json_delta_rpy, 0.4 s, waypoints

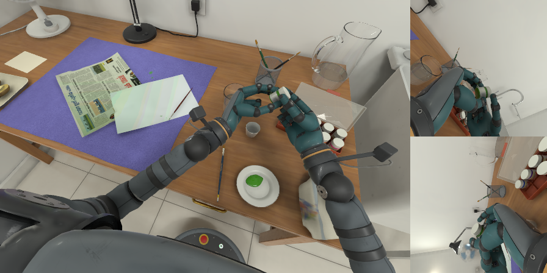R 472 -56 963, 36 81 46, 89 -15 -43, 29, tips 15 16 124, 15 77 126, 6 44 74, -10 40 63, -22 40 57. L 468 -34 951, 33 -92 20, -94 -34 1, 22, tips 15 -27 124, 23 -63 126, 6 -65 125, -10 -42 57, -22 -41 51. Camera 118 22 1280, 50 17 -85, 32 -95 0

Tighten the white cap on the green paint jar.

{"right": {"position": {"x": -2.8, "y": -18.8, "z": 1.8}, "rotation": {"roll": -6.9, "pitch": 4.3, "yaw": -4.0}, "thumb": {"thumb_x": 0.1, "thumb_y": -0.4, "thumb_z": 0.0}, "middle": {"middle_x": 0.0, "middle_y": 0.1, "middle_z": 0.2}, "ring": {"ring_x": 0.0, "ring_y": -0.2, "ring_z": 2.4}, "little": {"little_x": 0.6, "little_y": -0.6, "little_z": 2.0}}, "left": {"position": {"x": 0.0, "y": 0.0, "z": 0.1}, "grip": 0.08, "thumb": {"thumb_x": 1.9, "thumb_y": -19.2, "thumb_z": -6.0}, "index": {"index_x": -1.4, "index_y": 11.7, "index_z": -4.2}, "middle": {"middle_x": -0.3, "middle_y": 9.8, "middle_z": -3.5}, "ring": {"ring_x": -0.5, "ring_y": -0.4, "ring_z": -0.4}, "little": {"little_x": 0.8, "little_y": 1.0, "little_z": 0.8}}}
